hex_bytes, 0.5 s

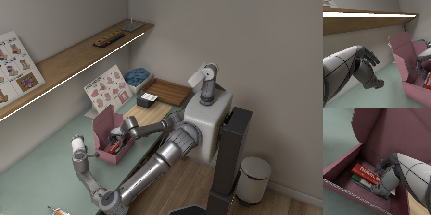R -268 1294 1409, -1 100 0, -91 -1 42, 45, tips 14 20 134, 25 82 136, 7 81 136, -11 82 131. L -426 1158 1250, -4 74 67, 44 61 -65, 56, tips 13 -15 134, 24 -87 136, 7 -87 135, -12 -88 131. Base. Camera 2171, 1 58 82, 100 -2 0

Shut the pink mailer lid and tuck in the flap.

7B26634AD6367FB78C913800800800800800800800800800800800800800800800800800800759800800800800800800800800800800800800800800800
